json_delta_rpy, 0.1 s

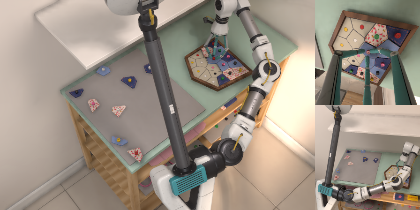R 692 -472 44, -11 13 -99, -10 -99 -11, 18, tips 0 -16 199, 13 7 199, -14 7 200. Base. Camera -341 362 1445, 52 -26 -81, -45 -89 0

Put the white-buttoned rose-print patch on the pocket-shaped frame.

{"arm": {"position": {"x": -2.1, "y": 18.3, "z": 2.3}, "rotation": {"roll": 0.0, "pitch": -0.1, "yaw": -0.6}, "grip": 0.13}}
